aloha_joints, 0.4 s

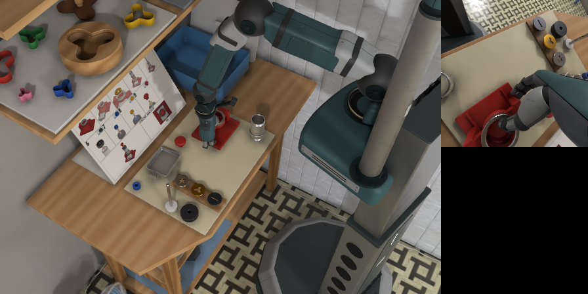R joints -24 69 94 18 -95, 495 157 63, 29 -53 -80, -38 70 -60, 57, tips 15 11 125, 21 82 126, 4 83 126. Torso joints 851. Base. Camera -297 872 1426, 43 -40 -81, -69 -72 -1
[-0.421, 1.197, 1.633, 0.314, -1.651, 0.59, 0.015, 0.011, 0.125, 0.021, 0.082, 0.126, 0.004, 0.083, 0.126, 0.851, 0.000, 0.000, 0.000]

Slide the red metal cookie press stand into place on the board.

[-0.421, 1.197, 1.633, 0.314, -1.651, 0.26, 0.017, 0.037, 0.119, 0.021, 0.063, 0.122, 0.004, 0.071, 0.123, 0.851, 0.000, 0.000, 0.000]
